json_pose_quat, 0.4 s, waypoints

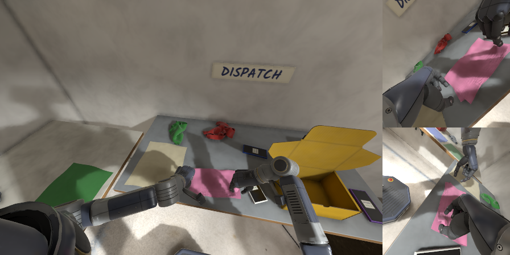R 415 -146 54, 0 0 -100, 0 100 0, 16, tips 15 25 124, 15 69 125, 6 43 74, -10 40 66, -21 39 60. L 412 76 65, 12 -2 -99, -97 21 -13, 16, tips 15 -26 124, 15 -69 125, 7 -44 74, -10 -40 66, -21 -39 59. Base. Head 10 42. Camera 115 14 684, 73 13 -67, 17 -98 0
{"right": {"position": [0.415, -0.146, 0.054], "rotation": [0.000, 0.000, -1.000, -0.001], "gripper": 0.016, "thumb": [0.015, 0.025, 0.124], "index": [0.015, 0.069, 0.125], "middle": [0.006, 0.043, 0.074], "ring": [-0.010, 0.040, 0.066], "little": [-0.021, 0.039, 0.060]}, "left": {"position": [0.412, 0.076, 0.065], "rotation": [0.041, -0.626, 0.777, -0.048], "gripper": 0.016, "thumb": [0.015, -0.026, 0.124], "index": [0.015, -0.069, 0.125], "middle": [0.007, -0.044, 0.074], "ring": [-0.010, -0.040, 0.066], "little": [-0.021, -0.039, 0.059]}, "base": [0.000, 0.000, 0.000], "head": [0.175, 0.735]}

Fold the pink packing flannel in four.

{"right": {"position": [0.425, -0.153, 0.086], "rotation": [0.000, -0.037, -0.999, 0.000]}, "left": {"position": [0.417, 0.090, 0.088], "rotation": [0.003, -0.578, 0.816, -0.003], "thumb": [0.015, -0.025, 0.125], "middle": [0.007, -0.044, 0.073], "little": [-0.020, -0.039, 0.059]}}
